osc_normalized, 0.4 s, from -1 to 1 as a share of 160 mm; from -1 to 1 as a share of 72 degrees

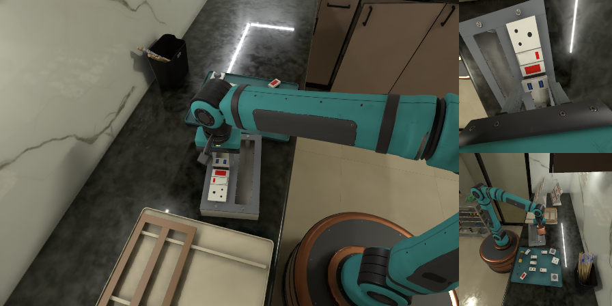R 577 -231 89, 0 0 -100, 100 -5 0, 49. Base. Camera 513 157 692, 6 -57 -82, -100 -6 -3

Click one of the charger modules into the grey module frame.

[0.002, 0.005, -0.066, 0.000, 0.000, 0.000, 0.29, 0.000, 0.000, 0.000]
